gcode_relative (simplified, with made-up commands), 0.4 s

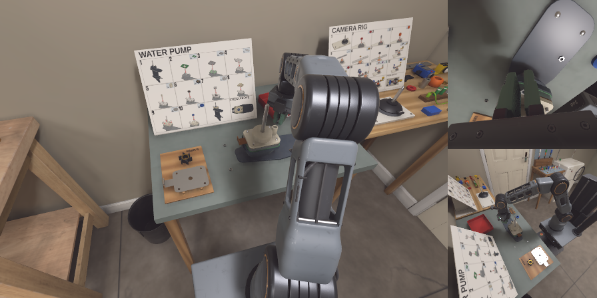R 520 -181 103, -1 2 -100, -76 -66 -1, 9. Base. Head -14 49. Camera 15 147 590, 64 -16 -75, -25 -97 0

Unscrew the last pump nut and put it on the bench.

G91 G1 X-5.2 Y-35.7 Z-63.4 A-1.0 B-0.6 C-7.7 S0.1
